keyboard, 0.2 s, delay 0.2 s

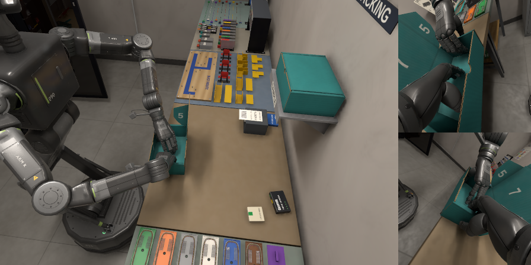R -135 851 587, 0 99 11, 5 -11 99, 4, tips 15 38 123, 19 56 124, 5 57 124, -12 59 120, -28 61 109. L -150 867 728, 1 100 -2, -51 2 86, 92, tips 15 5 124, 21 -103 125, 4 -102 126, -13 -103 122, -28 -102 103. Base. Camera 1733, 2 72 69, 100 -2 0

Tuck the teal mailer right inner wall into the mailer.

R> f4 k8 x4 thumb -1 -4 3 index 0 2 1 L> x1
